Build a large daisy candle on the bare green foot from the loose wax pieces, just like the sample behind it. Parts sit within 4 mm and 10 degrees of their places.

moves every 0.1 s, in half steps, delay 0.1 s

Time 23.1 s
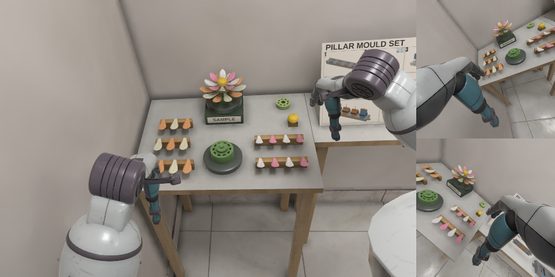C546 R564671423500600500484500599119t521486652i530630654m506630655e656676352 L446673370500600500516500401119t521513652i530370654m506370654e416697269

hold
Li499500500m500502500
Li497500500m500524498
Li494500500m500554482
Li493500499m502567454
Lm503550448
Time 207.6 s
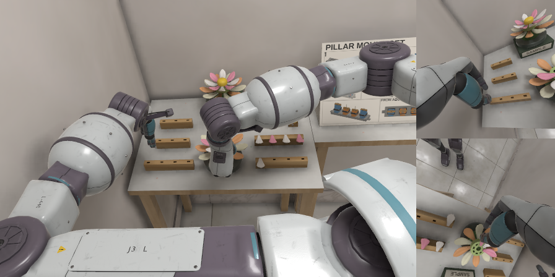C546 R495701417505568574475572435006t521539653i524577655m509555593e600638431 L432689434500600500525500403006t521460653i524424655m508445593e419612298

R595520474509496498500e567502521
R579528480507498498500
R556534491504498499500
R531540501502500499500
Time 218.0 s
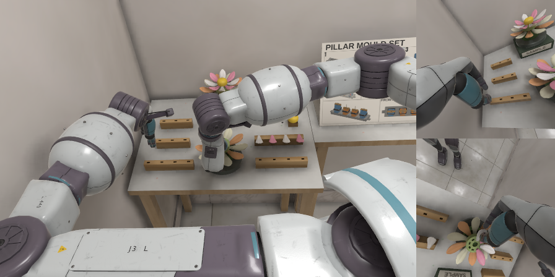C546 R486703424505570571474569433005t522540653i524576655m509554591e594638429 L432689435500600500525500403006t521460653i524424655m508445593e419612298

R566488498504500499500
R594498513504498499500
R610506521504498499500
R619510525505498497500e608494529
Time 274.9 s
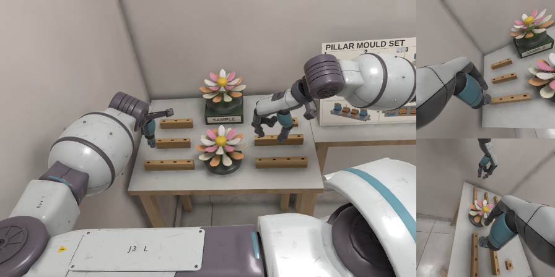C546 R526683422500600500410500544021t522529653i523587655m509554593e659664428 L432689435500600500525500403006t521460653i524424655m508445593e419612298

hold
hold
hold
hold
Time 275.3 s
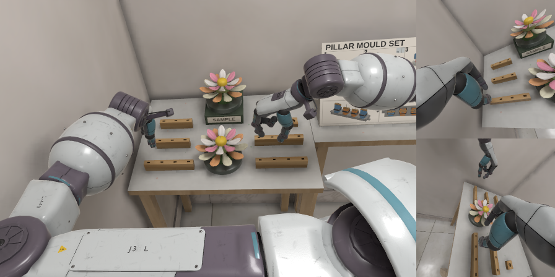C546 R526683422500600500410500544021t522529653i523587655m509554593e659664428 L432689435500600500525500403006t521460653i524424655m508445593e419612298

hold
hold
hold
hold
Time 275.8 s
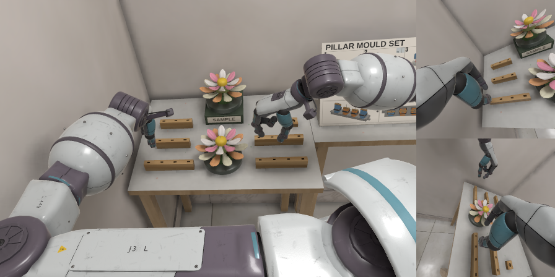C546 R526683422500600500410500544021t522529653i523587655m509554593e659664428 L432689435500600500525500403006t521460653i524424655m508445593e419612298

done
